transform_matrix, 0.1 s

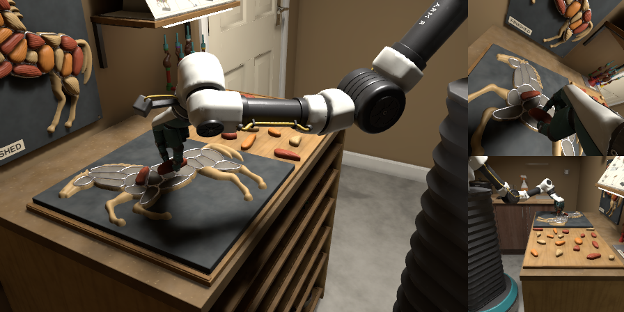R 547 -391 82, 0 -1 -100, 29 -96 1, 11, tips 15 28 124, 16 64 125, 7 45 63, -10 42 56, -22 42 51. Base. Camera 684 308 471, -32 -82 -47, -93 37 -1
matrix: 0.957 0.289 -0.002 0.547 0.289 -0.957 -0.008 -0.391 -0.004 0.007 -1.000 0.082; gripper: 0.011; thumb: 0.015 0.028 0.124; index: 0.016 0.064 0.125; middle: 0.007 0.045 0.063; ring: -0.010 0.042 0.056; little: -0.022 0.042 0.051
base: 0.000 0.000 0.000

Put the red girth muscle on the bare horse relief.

matrix: 0.961 0.278 -0.002 0.548 0.278 -0.961 -0.005 -0.388 -0.004 0.004 -1.000 0.078; gripper: 0.000; thumb: 0.016 0.040 0.121; index: 0.017 0.053 0.122; ring: -0.011 0.043 0.056
